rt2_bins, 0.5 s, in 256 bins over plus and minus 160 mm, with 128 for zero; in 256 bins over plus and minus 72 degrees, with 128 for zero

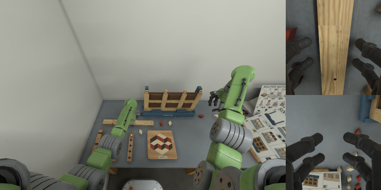R 514 -474 316, 1 1 -100, 100 -1 1, 30, tips 18 -23 146, 18 23 146, -18 23 146, -18 -23 147. L 572 87 28, 0 0 -100, -100 3 0, 64, tips 18 40 147, 18 -40 147, -18 -40 147, -18 40 147. Base. Head 0 45. Camera 116 -2 831, 71 0 -71, 0 -100 0

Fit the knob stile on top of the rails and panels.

0 128 128 128 128 128 128 195 128 128 128 128 128 128 128 128 128 128 128 128 128 128 120 128 128 129 124 128 128 128 128 128 128 128 128 128 128 128 128 128 128 128 128 128
